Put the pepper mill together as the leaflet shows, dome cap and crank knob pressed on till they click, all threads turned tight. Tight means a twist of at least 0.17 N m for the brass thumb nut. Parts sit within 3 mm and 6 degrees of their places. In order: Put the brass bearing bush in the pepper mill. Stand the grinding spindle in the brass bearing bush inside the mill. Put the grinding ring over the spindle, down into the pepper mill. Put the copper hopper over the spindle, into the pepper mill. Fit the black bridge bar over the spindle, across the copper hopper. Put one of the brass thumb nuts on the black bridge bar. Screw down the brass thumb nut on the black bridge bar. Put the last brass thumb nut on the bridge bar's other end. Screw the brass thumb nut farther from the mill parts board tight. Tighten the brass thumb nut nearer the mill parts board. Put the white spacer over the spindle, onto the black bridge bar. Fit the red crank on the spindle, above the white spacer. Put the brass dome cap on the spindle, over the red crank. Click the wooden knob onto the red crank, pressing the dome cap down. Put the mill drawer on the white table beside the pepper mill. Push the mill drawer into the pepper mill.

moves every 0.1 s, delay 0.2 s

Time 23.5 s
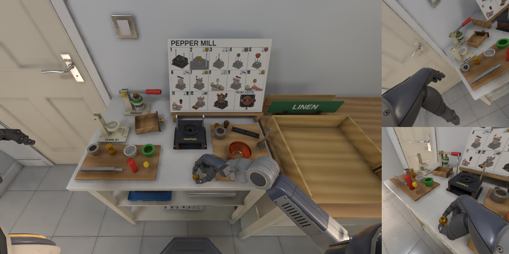C548 R505637313448583481466500594010t516529624i516563626m506544566r490540559l479540553e597619248 L381594307500600500499500400096t515512623i521394624m504394625r487393622l472396602e386601232 E500549

R496496503506501483500r499502500
R496496503506501483500
R496496503506501483500
R495497503506501483500
R494498504506501483500
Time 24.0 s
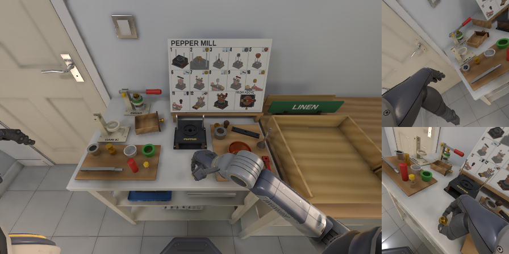C548 R504635315477597492468501595010t516529624i516563626m506544564r490542558l478541552e589621265 L381595307500600500499500400096t515512623i521394624m504394625r487393622l472396602e387601232 E500549

R494498504506501483500
R494499503506501483500
R495499503506501483500
R495499504505500483500
R495500504505500483500
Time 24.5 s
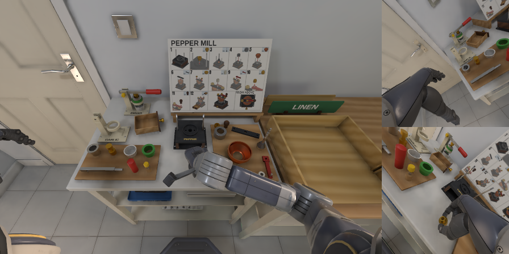C548 R502634318510600503470500595010t516529624i516563626m506544564r490542558l478541552e577615286 L381595307500600500499500400096t515512623i521394624m504394625r487393622l472396602e387601231 E500549

R495500504505501483500t502506499i500494498m500500501
R495500504506501483500
R494502503505501483500e472479524
R494503502505500483500e473456537
R496503503505500483500t500507498i501493498e469434544
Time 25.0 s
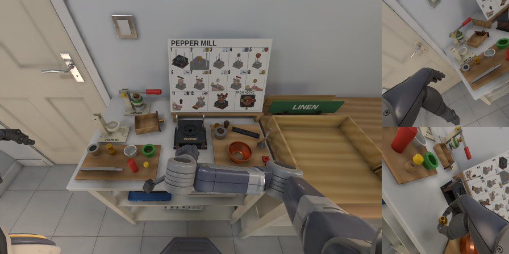C548 R500634322541590511472501596010t517529624i515563625m506544565r490542558l478541552e562607300 L381595307500600500499500400096t515512623i521394624m504394625r487393622l472396602e387601231 E500549

R498503504505501482500t500508498i501492498m500501499r500500499e462435534
R498503503505502483500t500510497i501491497m500501498r500501498l500500499e459451518
R497503501504501486500t501511497i502489497e463467507
R498504500503501489500t501512496i502487496e471478502
R500505500501501493500t500509498i501490498m500500499e482488500
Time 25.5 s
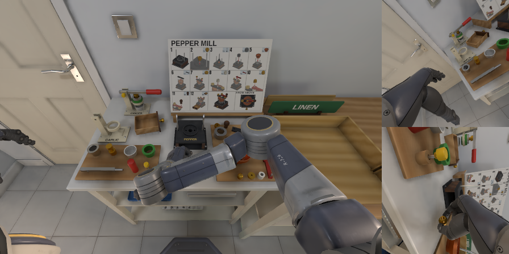C548 R499636324568571518474501596009t517529624i515563625m506545564r490543557l478541551e542579315 L381595307500600500499500400096t515512623i521394624m504394625r487393622l472396602e387601231 E500549

R501505500500500497500t500504499i501494499e491496499
R501504499m500500501e496500499
Rt500505499i501494498r500499501l501500501e499499500
Rm500500502
hold
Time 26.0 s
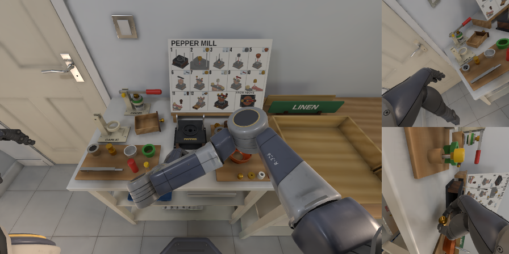C548 R499638324573566518474501597010t517529624i516563626m507545564r490543557l478541551e537575315 L381595307500600500499500400096t515512623i521394624m504394625r487393622l472396602e387601231 E500549

hold
R501502499501500499500
R501504499501500498500e492496499
R501504499501500497500e490493499
R500503499501500498500e492495499
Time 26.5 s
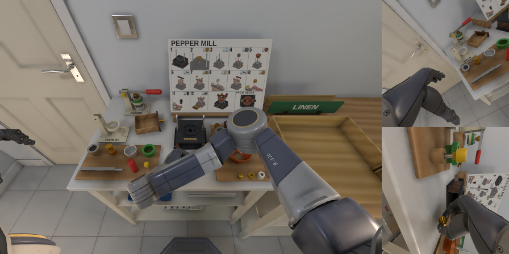C548 R499639324574565519474501597010t517528624i515563625m507545565r490542558l479541552e536575314 L381595307500600500499500400096t515512623i521394624m504394625r487393622l472396602e387601231 E500549

Re495498499
hold
hold
hold
hold
Rt500504499i500497499
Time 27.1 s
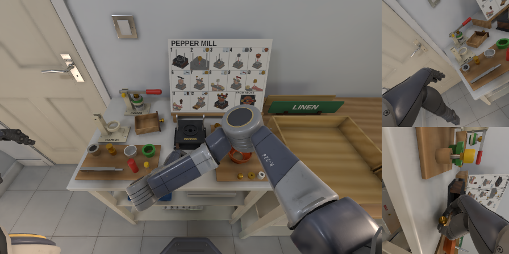C548 R499640324575563519474501597010t517528624i515563625m507545565r490542558l479541552e533573314 L381595307500600500499500400096t515512623i521394624m504394625r487393622l472396602e387601231 E500549

Rt500501500i500499500
Rt500499500i500501500
Rt500497500i500502500
Rt500496500i500503500
Rt500495500i500506500m500500501r500500501l500500501
Rt499495500i500507500m500499505r500498503l500499504
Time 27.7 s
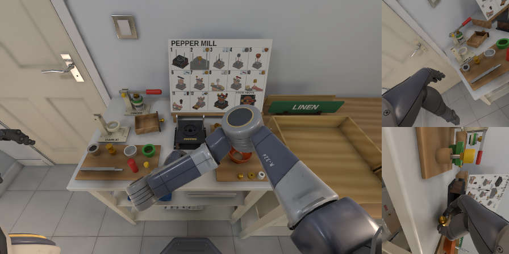C548 R499640324575563519474501597015t517525624i515566625m507545565r490542558l479541552e533573314 L381595307500600500499500400096t515512623i521394624m504394625r487393622l472396602e387601231 E500549

Rm500500504r500497504l500499503
Rt499498500m500500506r500498504l500500503
Rm500499505r500500502l500500502
R501497500t499500500r500500502
R501489500m500500502r500500502l500500502e498486502
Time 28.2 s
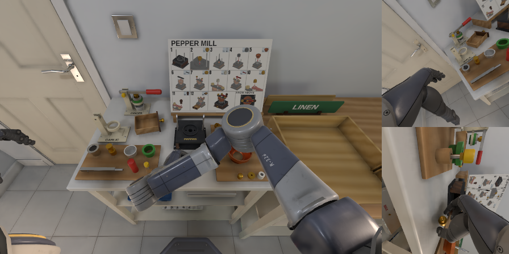C548 R499640324575563519474501597023t516521624i515573625m507544572r490540563l478540556e533573314 L381595307500600500499500400096t515512623i521394624m504394625r487393622l472396602e387601231 E500549

R501483499r500500502e497477503
R501485499500500502500r500500502l500500501e498480502
R502490499499500505500r500501502e505484503
R503493499497500509500e511483504
R503494499496500512500l501499501e517481505
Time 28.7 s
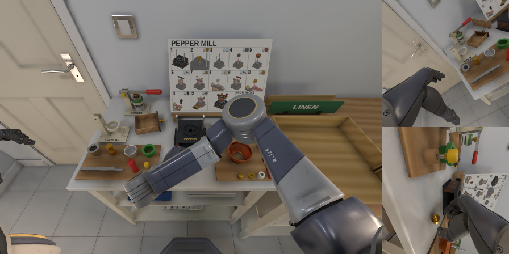C548 R499633324573566519474500597022t515521624i515573625m507544574r490540566l478540558e534564316 L381595307500600500499500400096t515512623i521394624m504394625r487393622l472396602e387601231 E500549

R504495500496500515500e522480505 Le500499500
R504495499496501517500e529485505
R504495499495501517500
R504495499495500517500
R505495499496500517500
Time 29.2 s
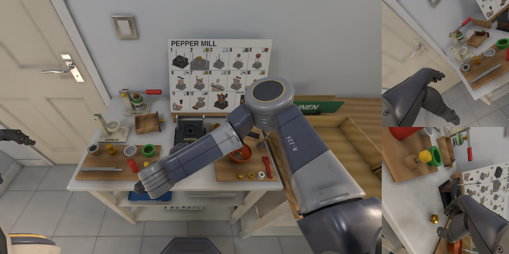C548 R500632324551585513475501597022t515521624i515573625m507544574r490540566l479539559e548557318 L381595307500600500499500400096t515512623i521394624m504394625r487393622l472396602e387601231 E500549

R505495499496500517500
R505496499495500517500
R505496499495500517500
R505496499496500517500
R505496500496500517500
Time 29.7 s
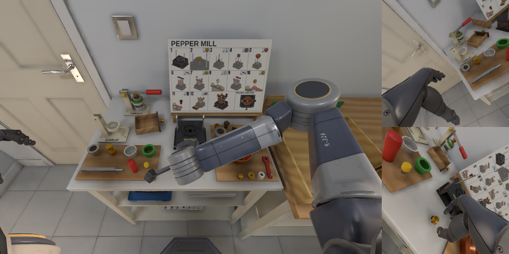C548 R501630324521598505474501597022t515521624i515573625m507544574r490540566l479539559e570558316 L381595307500600500499500400096t515512623i521394624m504394625r487393622l472396602e387601231 E500549

R505496500496500517500
R505497499495500517500
R505498499495500517500
R505498499496500517500
R505498499496500517500
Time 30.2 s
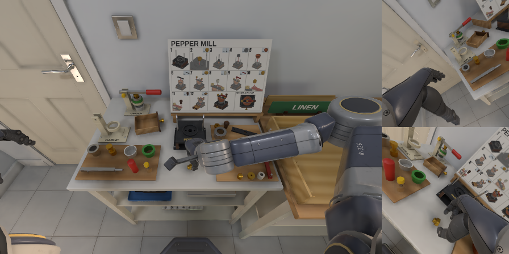C548 R502629323489599496474501597022t515521624i515573625m507544574r490540566l479539559e592564307 L381595307500600500499500400096t515512623i521394624m504394625r487393622l472396602e387601231 E500549

R505498499496500517500e531512473
R505499499496500517500
R505500499495500517500
R505500499495500517500
R504500499496500516500
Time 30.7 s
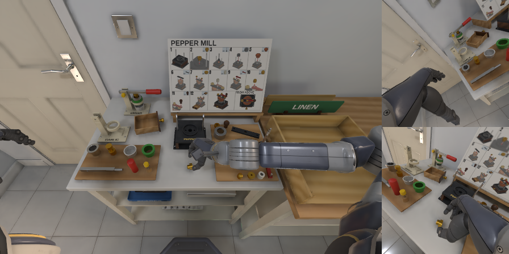C548 R502628323458590489474500597022t515521624i515573625m507544574r490540566l479539559e609572291 L381595307500600500499500400096t515512623i521394624m504394625r487393622l472396602e387601231 E500549

R504501499496500515500
R503502500497500512500
R502503500498500508500
R501504499499500504500
R501502499500500502500
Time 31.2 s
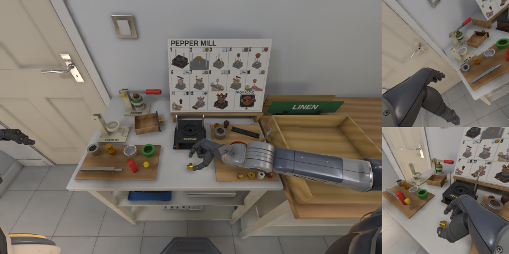C548 R503628323437576483474500597022t515521624i515573625m507544574r490540566l479539559e615576280 L381595307500600500499500400096t515512623i521394624m504394625r487393622l472396602e386601231 E500549

hold
hold
R498509502500501500500
R496518505499502500500
R497519503e494515501
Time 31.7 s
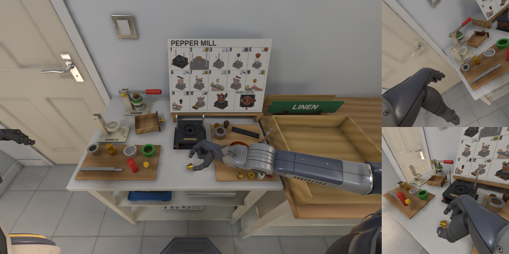C548 R503630324436575484475499597022t515521624i515573625m507544574r490540566l479539559e615579279 L381595307500600500499500400096t515512623i521394624m504394625r487393622l472396602e386601231 E500549

R500516501e496511499
R501514500e497511497
R501512499e498509497
R500507499e498505499
Re499501500
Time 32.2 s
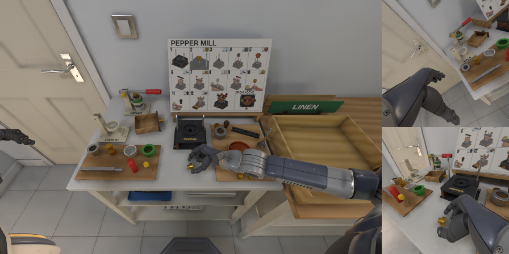C548 R502639325436575484476500597022t515521624i515573625m507544574r490540566l479539559e613586279 L381595307500600500499500400096t515512623i521394624m504394625r487393622l472396602e386601231 E500549

hold
hold
Rt500504500i500496500
Rt500505500i500495500
Ri500495500
Rt500504500i500495500
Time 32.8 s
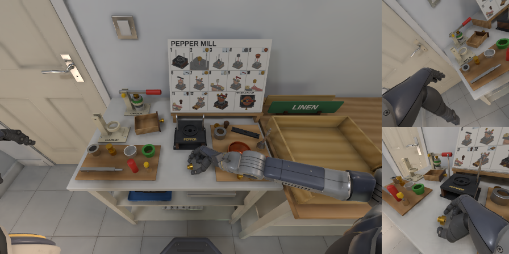C548 R502640325436575484476500597019t515523624i515571626m507544574r490540566l479539559e613587278 L381595307500600500499500400096t515512623i521394624m504394625r487393622l472396602e387601231 E500549

Rt500504500i500495500
Rt500504500i500495500
Rt499504500i500494500
Rt500502499i500497499
Rt500507498i501492497m500500498r500500498l500500499
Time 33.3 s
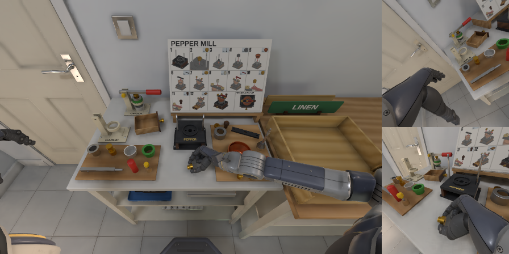C548 R502640325436575484476500597011t515528624i515564626m507544574r490540566l479539559e613587278 L381595307500600500499500400096t515512623i521394624m504394625r487393622l472396602e387601231 E500549

Rt501513496i502487495m500500497r500500497l500500497
R501498499t501515496i502487496m500500497r500500497
R501492499m500500497r500500497l501501497
R501486499501500499500t502514496m500500497r500500497
R500485499502500496500i502487496m500500497r500500497l501501498
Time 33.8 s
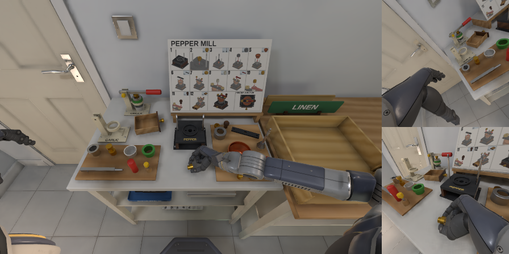C548 R502640325436575484476500597009t515529624i515562625m507544571r490540563l479540557e613586279 L381595307500600500499500400096t515512623i521394624m504394625r487393622l472396602e387601231 E500549

R499486499502500492500m500500497r500500497l500500498e497489513
R498487499503500488500e492485521
R497487498504500485500m500500497r500501497l500500498
R497489498504500483500
R497491498504499482500m500500497l500501498
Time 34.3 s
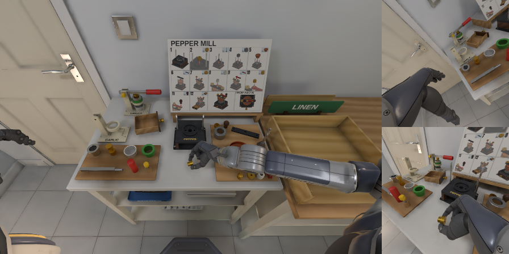C548 R502632325447584487476500597009t515530624i515562625m507544567r490540559l479540553e610580287 L381595307500600500499500400096t515512623i521394624m504394625r487393622l472396602e387601231 E500549

R497493498504499482500r500501498
R497495499505500483500
R497497498505500483500e468482529
R497498498504500483500m500501499r499501499
R497498498504500482500
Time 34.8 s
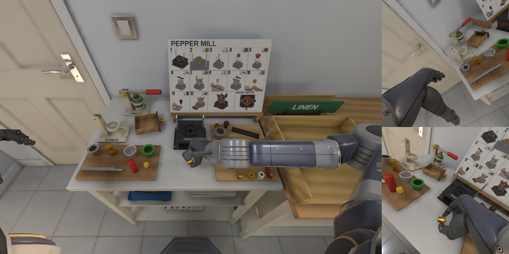C548 R501629325478597494475500597009t515530624i515562625m507544563r490542556l478541551e596570303 L381595307500600500499500400096t515512623i521394624m504394625r487393622l472396602e387601231 E500549

R497499498504500482500
R497501498505499483500e460486518
R497502499505499483500
R497502499505500483500
R497503498504500482500
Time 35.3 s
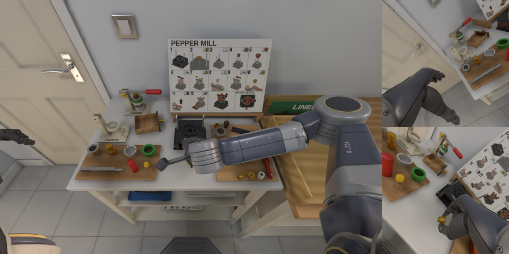C548 R500629324511599502475501597009t516530624i515562625m507545563r490542556l478542551e575562315 L381595307500600500499500400096t515512623i521394624m504394625r487393622l472396602e387601231 E500549

R497504498504499482500e458494507
R497505498505499483500e458495504
R498505498505500483500e461497502
R498506498504500483500
R498507498505500483500
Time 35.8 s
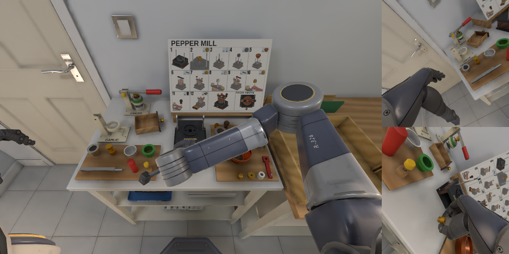C549 R500631324543589510475501597009t516530624i515562625m507545563r490542556l478542551e553559318 L381595307500600500499500400096t515512623i521394624m504394625r487393622l472396602e387601231 E500549

R498509498505500483500
R498509498504499484500
R499508498503499487500e470501493
R500508499502500493500e477496494
R501507499502500497500e486496496
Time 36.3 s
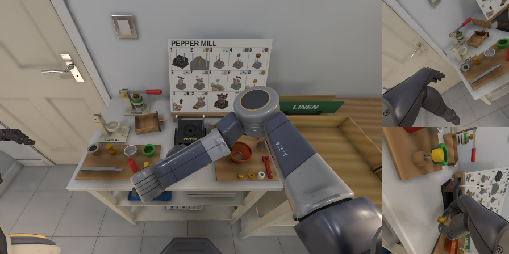C548 R499635324569570517474502597009t516530624i515562625m507545563r490542556l478542551e534562316 L381595307500600500499500400096t515512623i521394624m504394625r487393622l472396602e387601231 E500549

R501504499
hold
hold
hold
R501502499
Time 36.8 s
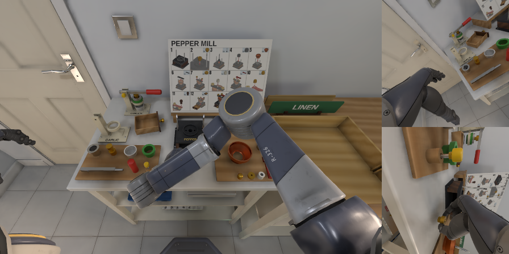C548 R499637324573566518475501597009t516530624i515562625m507545563r490542556l478542551e530561315 L381595307500600500499500400096t515512623i521394624m504394625r487393622l472396602e387601231 E500549

R501504499
R501505500t500513497r500501500
R501504500501500499500
R501502499
hold
hold
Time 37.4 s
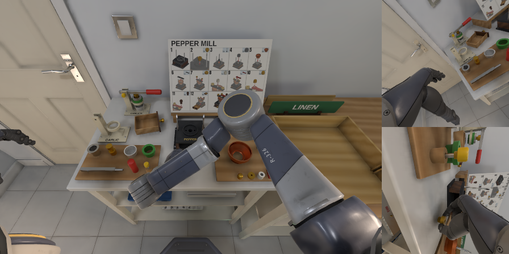C548 R499639324573566519474501597009t515529624i515562625m507545563r490543556l478542551e530563314 L381595307500600500499500400096t515512623i521394624m504394625r487393622l472396602e387601231 E500549

Rt501507498i501493498
Rt501500500i500499500
Rt500498500i500501500
Rt500498500i500503500
Rt500497500i500504500
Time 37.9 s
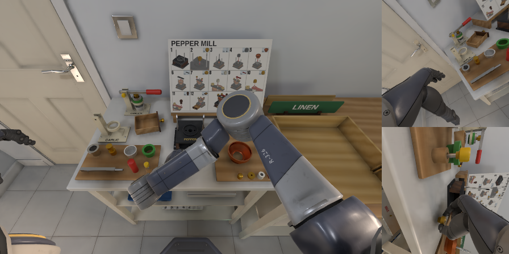C548 R499639324573566519474501597011t515528624i515563625m507545563r490543556l478542551e530563314 L381595307500600500499500400096t515512623i521394624m504394625r487393622l472396602e387601231 E500549

Rt500493500i500508500m500500502r500499502l500499501
Rt500494500m500499506r500500504l501497503
Rr500499504l501498505
Rt500499500m499500506l500499503
Ri500501500m499500506r500497504l500500502
